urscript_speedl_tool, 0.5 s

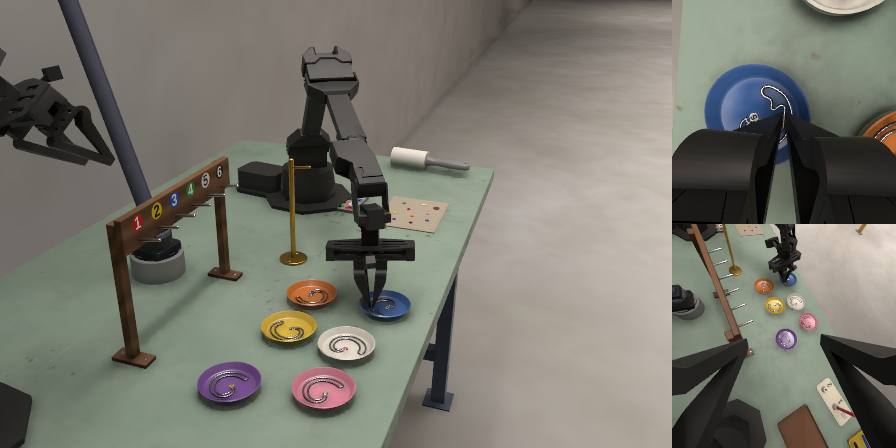R -284 233 697, 57 74 35, 71 -23 -67, 66. L 65 569 942, 4 99 -16, -99 6 10, 3. Camera 586, 0 41 91, 100 -1 0

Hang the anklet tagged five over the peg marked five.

speedl(in_tool([0.001, 0.000, 0.000, 0.00, 0.00, 0.00]), a=5) # right
rq_move(0) # right
speedl(in_tool([0.000, 0.000, -0.011, -0.01, -0.03, 0.00]), a=5) # left
rq_move(255) # left
